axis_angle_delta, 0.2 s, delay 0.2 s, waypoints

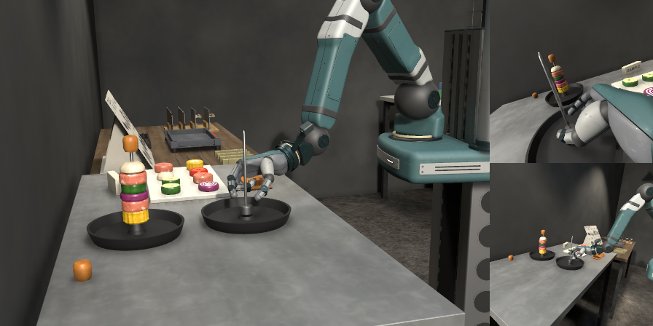R 524 371 904, 23 84 -50, 97 -22 8, 20, tips 15 22 125, 15 71 125, 7 44 74. Base. Camera 536 1433 1200, -1 -98 -21, -100 2 -3

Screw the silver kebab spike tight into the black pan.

position: 0.1 0.1 -0.2; rotation: -0.93 0.15 0.33 17.0; thumb: 0.0 0.1 -0.1; index: 0.0 0.0 0.0; middle: 0.0 0.0 -0.1
